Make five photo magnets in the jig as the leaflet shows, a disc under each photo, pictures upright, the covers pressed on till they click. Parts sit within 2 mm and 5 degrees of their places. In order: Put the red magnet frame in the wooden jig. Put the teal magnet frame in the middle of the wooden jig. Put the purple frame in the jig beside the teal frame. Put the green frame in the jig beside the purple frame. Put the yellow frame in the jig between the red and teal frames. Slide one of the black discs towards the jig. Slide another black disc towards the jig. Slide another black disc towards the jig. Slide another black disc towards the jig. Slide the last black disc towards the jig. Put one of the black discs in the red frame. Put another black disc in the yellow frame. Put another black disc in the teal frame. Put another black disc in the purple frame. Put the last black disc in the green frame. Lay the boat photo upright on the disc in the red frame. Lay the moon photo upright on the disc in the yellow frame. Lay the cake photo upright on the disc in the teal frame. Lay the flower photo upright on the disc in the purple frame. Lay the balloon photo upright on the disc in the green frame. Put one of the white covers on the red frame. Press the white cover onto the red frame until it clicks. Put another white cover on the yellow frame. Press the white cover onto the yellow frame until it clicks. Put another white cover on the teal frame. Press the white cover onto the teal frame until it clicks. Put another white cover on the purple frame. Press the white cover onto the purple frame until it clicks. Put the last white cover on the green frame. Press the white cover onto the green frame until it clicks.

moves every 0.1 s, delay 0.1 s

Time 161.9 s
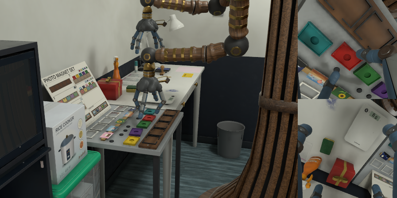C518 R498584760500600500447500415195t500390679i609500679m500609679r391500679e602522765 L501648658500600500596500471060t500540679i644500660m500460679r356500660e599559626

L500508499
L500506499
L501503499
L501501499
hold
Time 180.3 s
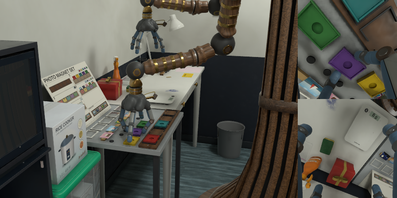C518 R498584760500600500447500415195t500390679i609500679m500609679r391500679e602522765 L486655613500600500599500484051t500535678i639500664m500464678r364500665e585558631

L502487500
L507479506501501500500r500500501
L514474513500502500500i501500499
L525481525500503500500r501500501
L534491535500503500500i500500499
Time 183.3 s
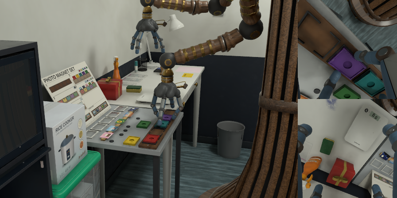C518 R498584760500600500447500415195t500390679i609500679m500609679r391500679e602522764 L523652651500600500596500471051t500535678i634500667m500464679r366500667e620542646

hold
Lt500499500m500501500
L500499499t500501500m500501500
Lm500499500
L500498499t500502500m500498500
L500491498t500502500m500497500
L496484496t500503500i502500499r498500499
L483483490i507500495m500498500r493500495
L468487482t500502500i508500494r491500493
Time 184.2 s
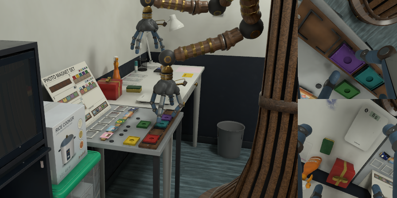C518 R498584760500600500447500415195t500390679i609500679m500609679r391500679e602522765 L520647650499600500596501471058t500539678i637500665m500461679r363500665e619542647

L458493477i507500494m500499500r492500494
L455498475i505500496m500499500r494500495
L457504476i504500497
L462509479501500500500
L477513487
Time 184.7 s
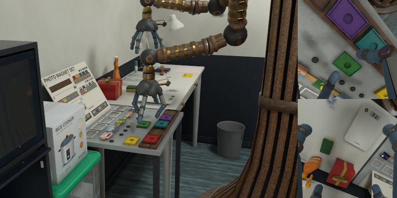C518 R498584760500600500447500415195t500390679i609500679m500609679r391500679e602522765 L497647638501600500596499471060t500540678i646500658m500460679r355500658e598550643

L492515494
L500510499
hold
hold
L500499499
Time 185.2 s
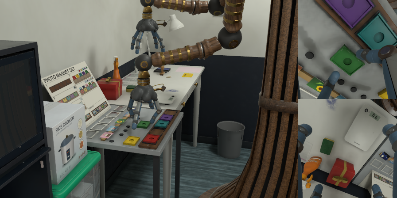C518 R498584760500600500447500415195t500390679i609500679m500609679r391500679e602522765 L495651637500600500596500471060t500540678i645500659m500460679r354500658e595552641

L500500498
L500505498
L500510498
L500510498
L500506499
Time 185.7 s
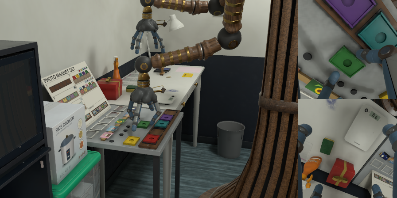C518 R498584760500600500447500415195t500390679i609500679m500609679r391500679e602522765 L495655636500600500596500471060t500540678i645500659m500460679r354500658e594552640

L500502499
hold
Lt500500501
Lm500499501
Lt500499501m500501501
Lt500495500m500504500
Lm500505500
Lt500498499m500503499
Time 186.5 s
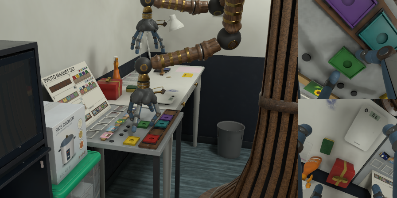C518 R498584760500600500447500415195t500390679i609500679m500609679r391500679e602522765 L494655636500600500596500471053t500536679i645500659m500463679r354500658e594553640

Lt500498499i498500501m500504499r504500503
Lt500498499i497500503m500504499r505500504
Li497500503r506500505
Lr507500505
hold
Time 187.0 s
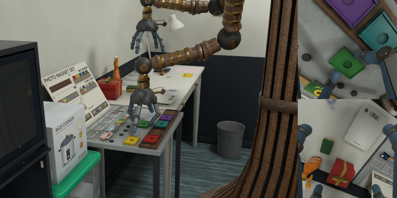C518 R498584760500600500447500415195t500390679i609500679m500609679r391500679e602522765 L494655636500600500596500471051t500535678i640500663m500465678r361500663e594553640

L501500499
L501495499i500500499r502500501
L502488499
L505479504
L512475511
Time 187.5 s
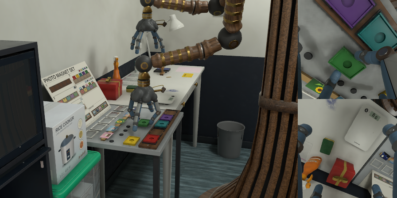C518 R498584760500600500447500415195t500390679i609500679m500609679r391500679e602522765 L495650637500600500596500471051t500535678i635500667m500465679r366500666e596551641

L523481522
L532490531
L536496536
L537499537
L537500537
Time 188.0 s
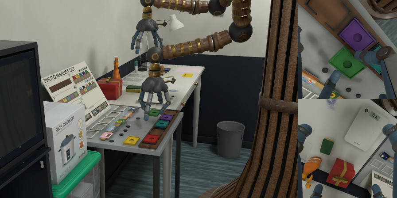C518 R498584760500600500447500415195t500390679i609500679m500609679r391500679e602522765 L512645654499600500596501471051t500535678i634500668m500465679r366500666e612543648

L536500536
L535501535
L532503531
L522507521
L512510511
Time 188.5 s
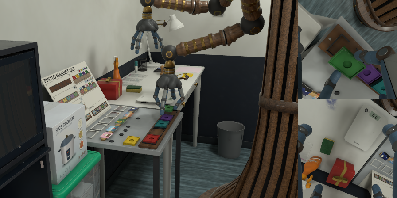C518 R498584760500600500447500415195t500390679i609500679m500609679r391500679e602522764 L529647672500600500596500471051t500535678i634500668m500465679r366500666e623536652

L504508502
L501505499
hold
hold
hold
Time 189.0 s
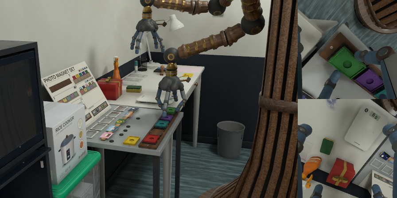C518 R498584760500600500447500415195t500390679i609500679m500609679r391500679e602522764 L530649673500600500596500471051t500535678i634500668m500465679r366500666e623537651

L500503499
L499507499
L499507499
L500504499
hold
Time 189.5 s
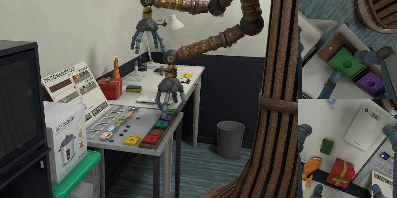C518 R498584760500600500447500415195t500390679i609500679m500609679r391500679e602522764 L529652673500600500596500471050t500535678i634500668m500465678r366500666e622538651

Li505500496r500500501
hold
hold
Lt500499500i502500498m500501500
L501499499t500501500i499500500m500501500r500500499
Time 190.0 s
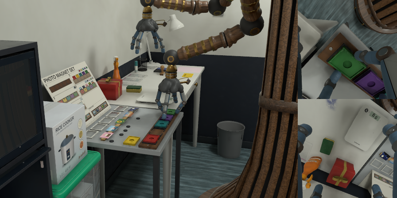C518 R498584760500600500447500415195t500390679i609500679m500609679r391500679e602522764 L529652673500600500596500471051t500535678i634500668m500465679r366500667e622538651

Lm500499500
L500497499t500502500i503500498m500498500
L499490498500499501500t500502500m500497500
L497483494t500502500i507500495m500496500r497500499
L488483480500500501500t500502500i509500493r493500496
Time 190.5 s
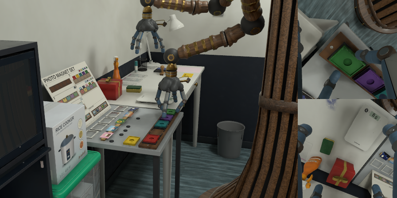C518 R498584760500600500447500415195t500390679i609500679m500609679r391500679e602522764 L529648672499600500596501472056t500538679i633500668m500462679r365500666e623536651

L477488465501500502500i510500492r492500494
L471494457501500502500t500501500i509500492r494500495
L469497454i505500496r496500496
L468499453500500502500i505500496r495500496
L468500453501500502500r495500496
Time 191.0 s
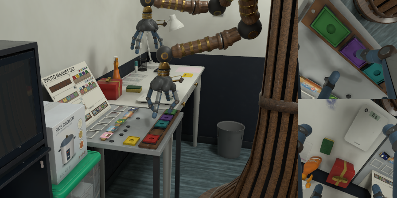C518 R498584760500600500447500415195t500390679i609500679m500609679r391500679e602522764 L513645650496600501596504471060t500540679i642500662m500460679r358500661e616543646

L469500453501500502500i504500496
L469499453501500502500i503500497e475520481
L469500453501500502500i504500496e474520479
L468500453501500503500e473518478
L469500453r498500498e472517477
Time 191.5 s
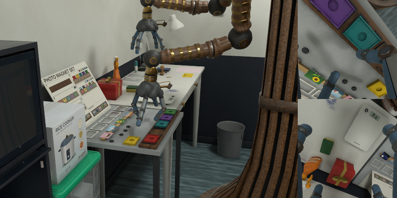C518 R498584760500600500447500415195t500390679i609500679m500609679r391500679e602522765 L496645625492600503595509471060t500540679i643500661m500460679r356500659e603553636

L469499453500500502500e471517475
L469499454501500503500e471517472
L469500454e472516468
L470501455501500502500r497500497e472515465
L473502459501500502500e475512465
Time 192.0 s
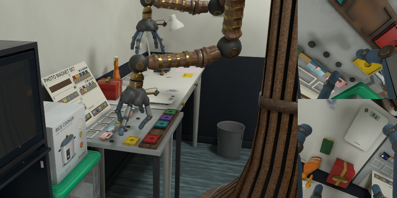C518 R498584760500600500447500415195t500390679i609500679m500609679r391500679e602522765 L479645600489599503595512471060t500540679i643500660m500460679r356500660e588562620

L481506470501500502500e484508473
L490510483e491505483
L497507494500500502500e497502492
hold
hold
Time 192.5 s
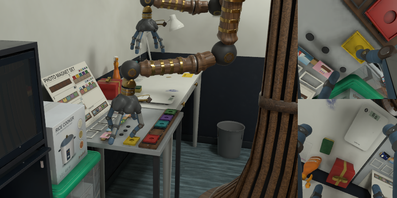C518 R498584760500600500447500415195t500390679i609500679m500609679r391500679e602522765 L473648591487599504595514471060t500540679i643500660m500460679r356500660e583564612

hold
hold
hold
L500505500
L500509501
L500510501
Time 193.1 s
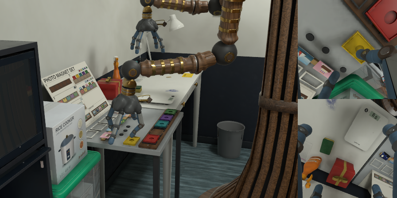C518 R498584760500600500447500415195t500390679i609500679m500609679r391500679e602522764 L473650592487599504595514471060t500540679i643500660m500460679r356500660e583565611

L500509500
L498505500
L495501501
L494500502
L495499502
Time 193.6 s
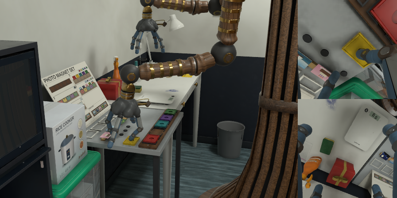C518 R498584760500600500447500415195t500390679i609500679m500609679r391500679e602522765 L471653592487599504595514472060t500540678i643500660m500460679r356500660e581565608

L497495500
L499492499
L501493500
hold
hold
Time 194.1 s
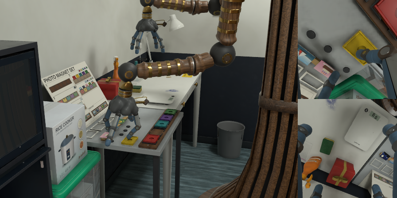C518 R498584760500600500447500415195t500390679i609500679m500609679r391500679e602522765 L470651593486599504595514471060t500540678i643500660m500460679r356500660e581565608

hold
L502492498500499498500
L507485497499499496500
L519490494498500494500e503500501
L530500492498500492500e506499506
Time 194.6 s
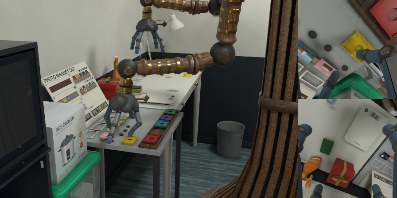C518 R498584759500600500447500415195t500390679i609500679m500609679r391500679e602522765 L474647592492600502596509472060t500540678i643500660m500460679r356500660e582565609

L523508493498500493500e501500500
L511514498498500494500e495502490
L503511498
hold
hold
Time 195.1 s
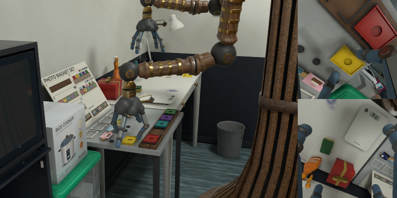C518 R498584760500600500447500415195t500390679i609500679m500609679r391500679e602522765 L480652590500600500596500472060t500540678i643500660m500460679r356500660e582565608

hold
hold
hold
L501499501
hold
